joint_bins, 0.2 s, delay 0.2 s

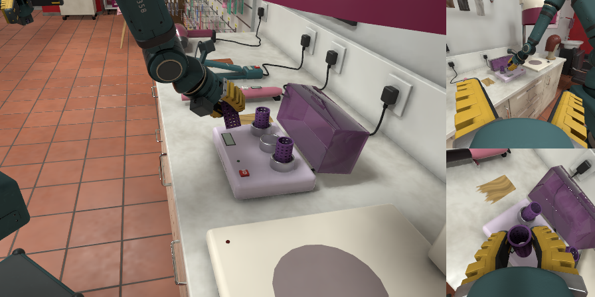R joints 4 23 -18 126 18 -25 115, 552 -371 986, 69 -26 -67, 13 -87 48, 32. L joints 12 22 -1 120 67 78 27, 460 98 1142, 2 -100 -7, -98 -1 -18, 87. Torso joints 114. Camera -20 -707 1304, 72 43 -54, 53 -85 3

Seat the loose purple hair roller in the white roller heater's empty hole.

138 129 136 127 128 116 151 79 128 128 128 128 128 128 128 254 128
